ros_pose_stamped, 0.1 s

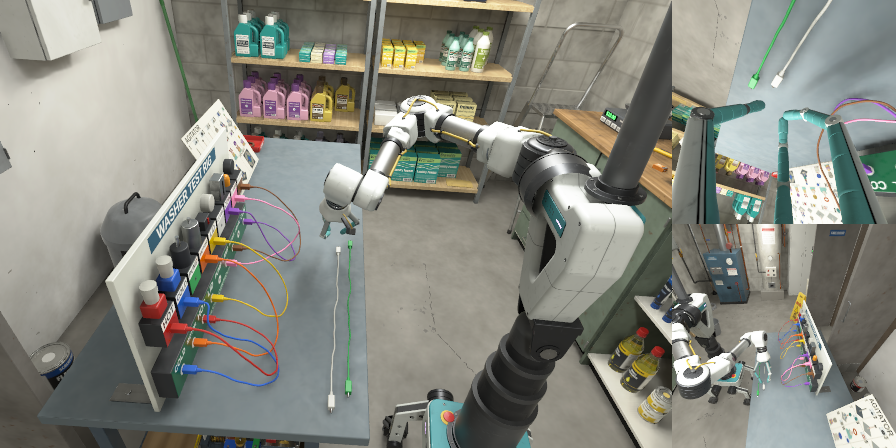R 529 -310 86, 15 -49 -86, 98 21 5, 21, tips 0 -40 199, 5 2 199, -5 2 198. Base. Camera 395 642 783, 10 -81 -57, -99 -16 6
pose: {position: {x: 0.5289, y: -0.3101, z: 0.0858}, orientation: {x: 0.610, y: 0.746, z: -0.149, w: 0.223}}
gripper: {position: 0.0209}
thumb: {thumb_x: 0.0000, thumb_y: -0.0395, thumb_z: 0.1991}
index: {index_x: 0.0051, index_y: 0.0023, index_z: 0.1989}
middle: {middle_x: -0.0052, middle_y: 0.0016, middle_z: 0.1982}
base: {forward: 0.0000, left: 0.0000, turn_left: 0.000}

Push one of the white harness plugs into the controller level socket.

pose: {position: {x: 0.5105, y: -0.3116, z: 0.0554}, orientation: {x: 0.651, y: 0.710, z: -0.162, w: 0.213}}
gripper: {position: 0.0178}
thumb: {thumb_x: 0.0000, thumb_y: -0.0397, thumb_z: 0.1991}
index: {index_x: 0.0033, index_y: 0.0021, index_z: 0.1978}
middle: {middle_x: -0.0027, middle_y: 0.0019, middle_z: 0.1977}
base: {forward: 0.0001, left: 0.0000, turn_left: 0.000}
